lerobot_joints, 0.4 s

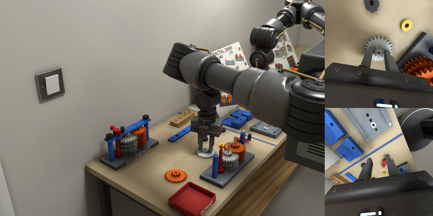R joints 108 41 -117 134 -70 0 110, 397 -269 933, 0 0 -100, -94 34 0, 35. L joints 93 -10 -120 82 -61 7 107, 481 -37 823, 0 0 -100, -97 -24 0, 30. Torso joints 731. Base. Camera -69 867 1487, 58 -69 -42, -77 -64 -2
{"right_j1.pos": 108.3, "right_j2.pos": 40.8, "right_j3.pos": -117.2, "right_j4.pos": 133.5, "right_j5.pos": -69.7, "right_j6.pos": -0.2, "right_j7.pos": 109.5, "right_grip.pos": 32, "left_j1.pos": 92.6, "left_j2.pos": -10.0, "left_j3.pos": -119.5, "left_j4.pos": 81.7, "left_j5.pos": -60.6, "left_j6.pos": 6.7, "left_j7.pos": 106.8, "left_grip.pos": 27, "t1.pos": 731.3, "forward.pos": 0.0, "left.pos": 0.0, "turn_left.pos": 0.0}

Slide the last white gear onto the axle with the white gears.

{"right_j1.pos": 108.3, "right_j2.pos": 40.8, "right_j3.pos": -117.2, "right_j4.pos": 133.6, "right_j5.pos": -69.7, "right_j6.pos": -0.2, "right_j7.pos": 109.6, "right_grip.pos": 32, "left_j1.pos": 98.3, "left_j2.pos": -7.8, "left_j3.pos": -114.5, "left_j4.pos": 88.1, "left_j5.pos": -64.6, "left_j6.pos": 9.1, "left_j7.pos": 110.2, "left_grip.pos": 0, "t1.pos": 731.4, "forward.pos": 0.0, "left.pos": 0.0, "turn_left.pos": 0.0}
